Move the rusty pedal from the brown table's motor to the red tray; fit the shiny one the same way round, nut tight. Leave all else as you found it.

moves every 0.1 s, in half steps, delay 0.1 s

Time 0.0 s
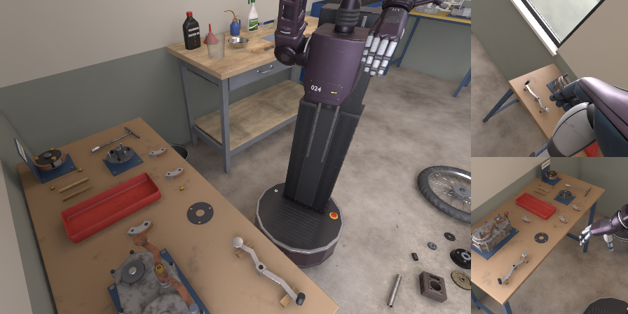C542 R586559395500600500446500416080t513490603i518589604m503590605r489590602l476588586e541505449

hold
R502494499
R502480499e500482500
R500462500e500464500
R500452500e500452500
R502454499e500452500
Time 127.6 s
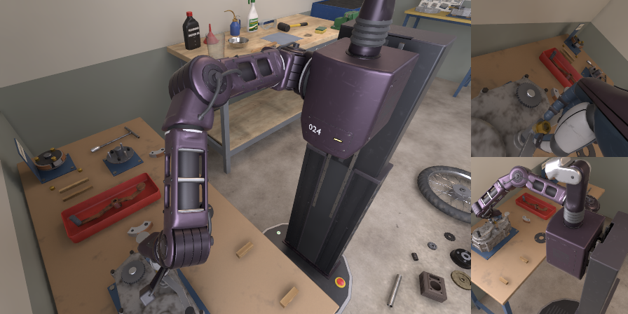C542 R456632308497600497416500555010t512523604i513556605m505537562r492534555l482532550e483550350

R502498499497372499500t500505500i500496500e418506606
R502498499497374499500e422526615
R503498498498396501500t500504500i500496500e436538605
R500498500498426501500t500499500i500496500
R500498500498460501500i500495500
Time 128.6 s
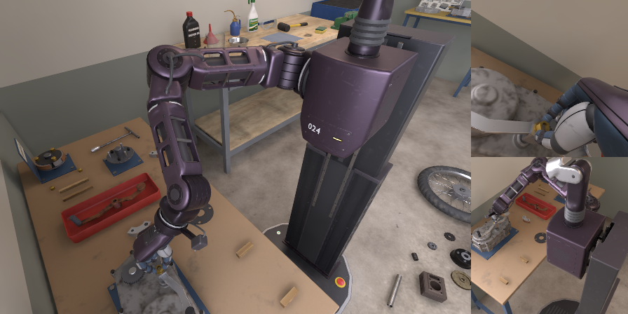C542 R456632308502600495405500469003t512527604i514549605m505537562r492534555l482533550e464554377

R504500500500578500500t503516495m500500497l501500498e540486430
R504498500502578499500m500500497r500500498l501500498e545486430
R504498500503578501500t505515495r500500498e545496434
R504498500501578502500t506515495m500500497r500500498l500500498e543504443
R504498500501558502500
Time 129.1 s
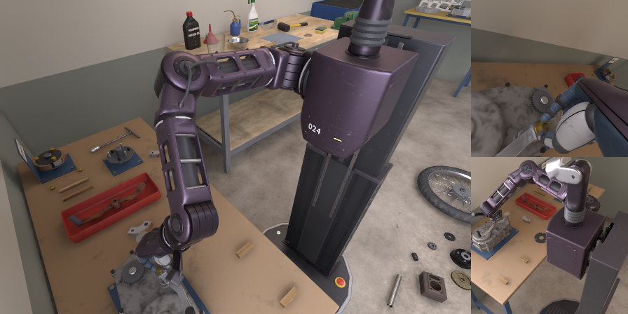C542 R456632308499600495405500532001t509529604i516549605m505537557r492534551l483533547e473553362

Rt508515495i500485494m500500498r500500498l500500498
Rm500500498r500500498
R503498501500500500500
Rt508515494i502486494m500500498r500501498l500501499
Rt506510497i502490497r500501499
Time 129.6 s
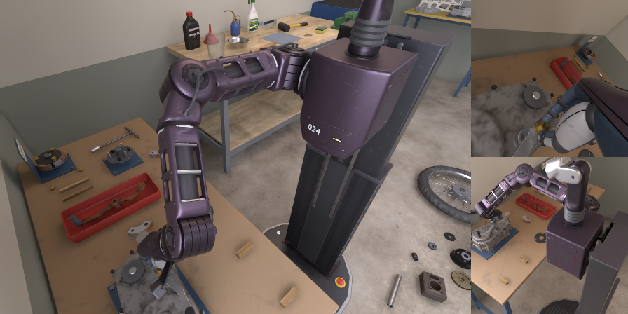C542 R456632308498600496413500550001t510529604i513549605m505537554r492533549l482533545e476554356

Rt501502499i500498499m500500501r500500501l500500501
Rt500499500i500501500l500499501
Rt499496500i499503500
Rt500496500i499504500
hold
hold
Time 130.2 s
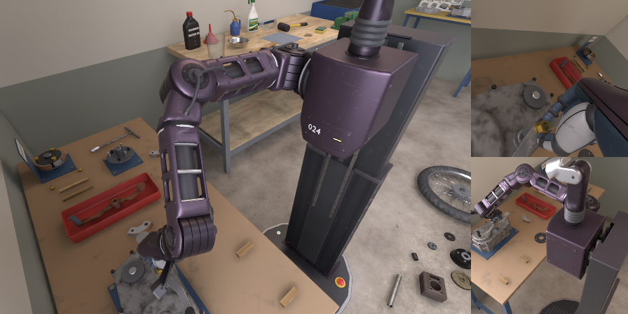C542 R456632308498600496413500550007t509525604i513553605m505537555r492534550l482533545e476554357

Rt501499500i500501500m500500502r500500502l500500501
R502500499500486500500t503504501i501495500m500500507r499500506l500500505
R500500500500444500500
R501498502500414500500i500494500m500500505
R504498502500424500500t501503500i500499500e476470542
R505498501498456501500t501505498i501494498
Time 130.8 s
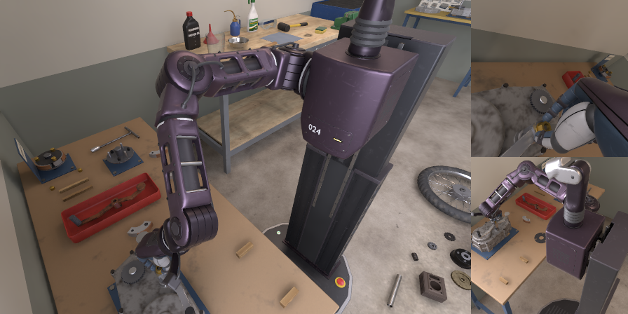C542 R456632308499600495402500522005t512526605i513552606m505537562r491534555l482533550e473551361

Rt501508497i502491497m500500498r500500498l501500498
R503500498500504500500t501509497i502490497m500500497
R502498499500538500500t500508498i501491497r500500497
R502498499500568500500m500500497l500500498
R503498498500584500500t501510497i501491497r500500498
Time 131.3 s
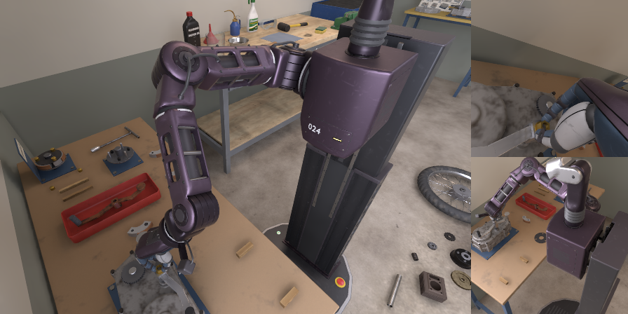C542 R456632308499600495401500511002t513528604i514549605m505537560r491534554l482533548e472549363

R504498500500578500500t503512496i502490496m500500497r500500498l501500498e534520452
R504498500500548500500t505514496i502488496r500500498l501501498
Rt506514496m500500497r500500498
Rt506508498i500492498r500500498l500500498
Rt507508498m500500498r500501498l500500498
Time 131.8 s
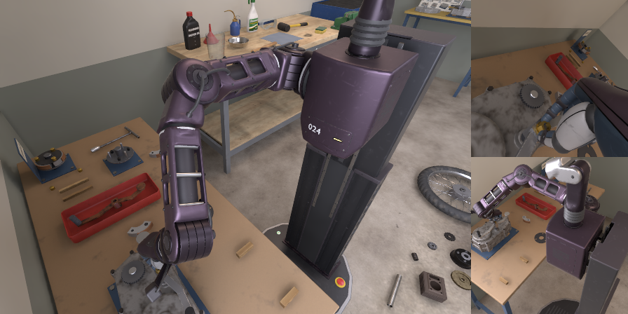C542 R456632308497600495417500556001t509529604i514549605m505537556r492534551l483534545e478553355

Rt507509498i501491497r500500498
R503500501500494500500t503504499i501496499r500501500l500501500
R504500502500488500500t499500500i501500500m500500501r500500501l500500501
R505498501500484500500t500498500i500503500
R504494500500486500500t500496500i499505500
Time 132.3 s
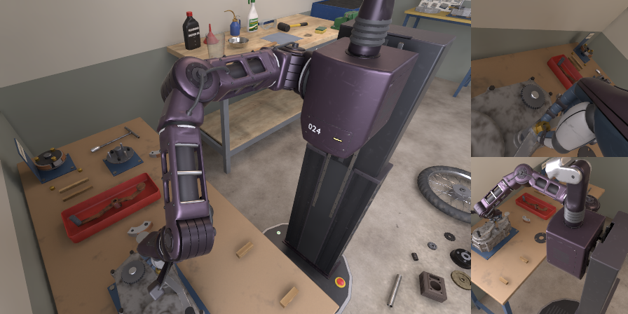C542 R456632308497600495414500552003t509528604i514550606m506537555r492534549l482534544e478553355

R503482501t502491500i499509500m500500503r500500502l500500501
R503468501t502493500i498509499m500500504r500500503l500500503
R506452503497498502500t503496500i499505499m500500504r500500503
R512440509491498505500i499501500m500500504r500500503
R518440515486498508500t502488500i500510500m500500503l500500501
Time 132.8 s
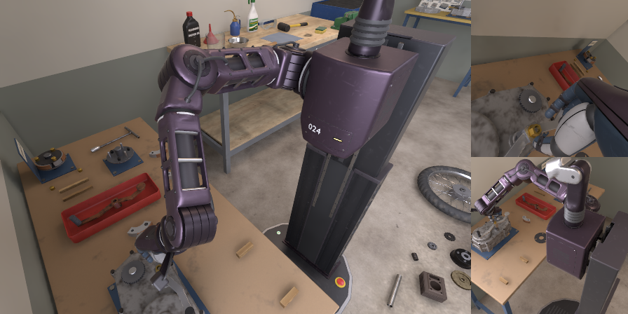C542 R456625308497600494412500547015t511520604i513560605m506537559r492534553l482534547e477548357

R526450520484498509500t501483500i500516500r500500502l500500501
R528462521482498508500r500500502l500500501e500452528
R527466522482500508500m500500501l500500501
R527468522480500509500
R527470522481498511500l501499501e505460525
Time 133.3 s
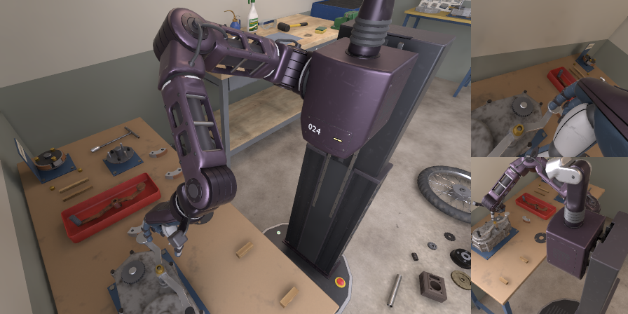C542 R462615312490597480411500546039t513504604i513575605m506537562r492534555l482534549e476536365

R527470522481498511500l501499501e516454516
R529470522482498508500e517454518
R529470522482498508500e511462519
R528472521482498508500e508470521
R524472518483498510500e510472517
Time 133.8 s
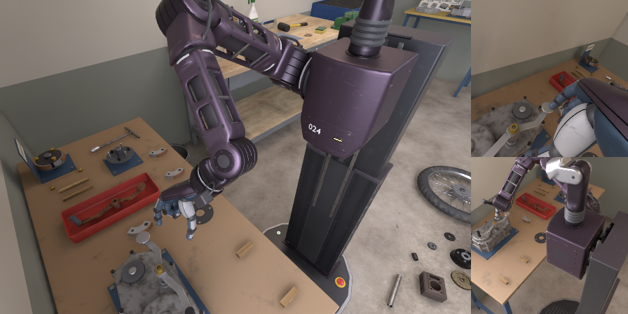C542 R467607317483592464410500544040t513503604i513576605m506537562r492534556l482533550e478526370

R523474516484498509500e514472513
R517482513490500506500e511478507
R510492506495500503500e506488503
hold
hold
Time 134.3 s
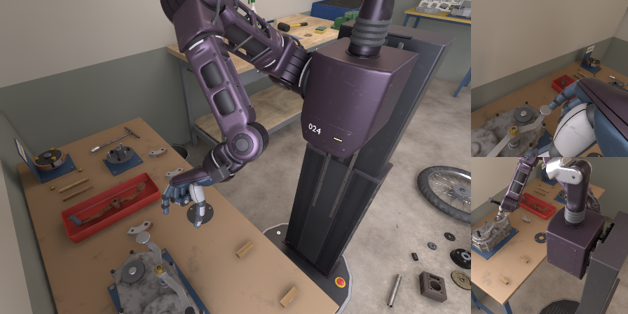C542 R471603320478587455410500543040t513503604i513576605m506537562r492534556l482533550e481521373

hold
hold
hold
hold
hold
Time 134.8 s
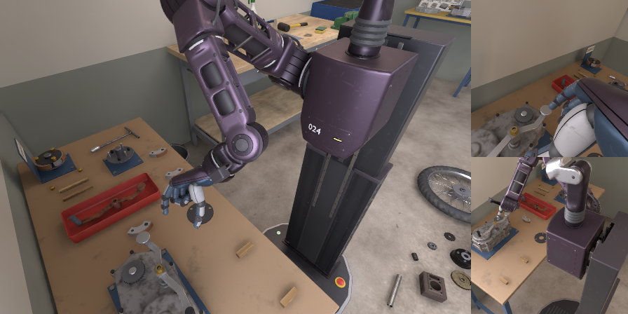C542 R471603320478587455410500543040t513503604i513576605m506537562r492534556l482533550e481521373

hold
hold
hold
hold
hold
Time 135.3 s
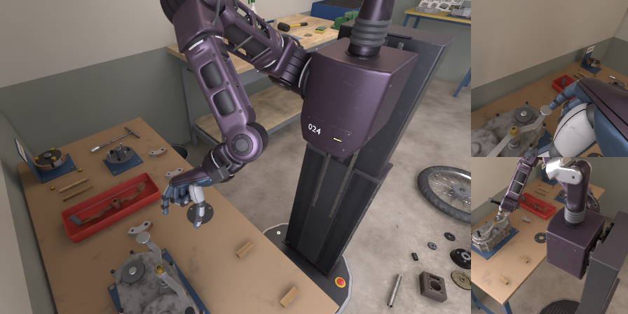C542 R471603320478587455410500543040t513503604i513576605m506537562r492534556l482533550e481521373

done
